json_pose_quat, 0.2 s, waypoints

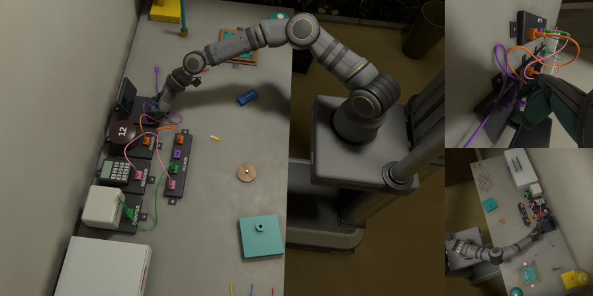R 697 12 36, 75 -10 -66, 3 99 -12, 1, tips 13 29 91, 15 47 92, 6 38 53. Base. Camera 437 622 1047, 2 -44 -90, -99 -12 4
{"arm": {"position": [0.697, 0.012, 0.036], "rotation": [0.408, -0.010, 0.911, -0.059], "gripper": 0.001, "thumb": [0.013, 0.029, 0.091], "index": [0.015, 0.047, 0.092], "middle": [0.006, 0.038, 0.053]}, "base": [0.000, 0.000, 0.000]}

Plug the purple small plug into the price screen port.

{"arm": {"position": [0.696, 0.013, 0.035], "rotation": [0.441, 0.023, 0.897, 0.009], "gripper": 0.000, "thumb": [0.017, 0.046, 0.081], "index": [0.019, 0.032, 0.081]}}
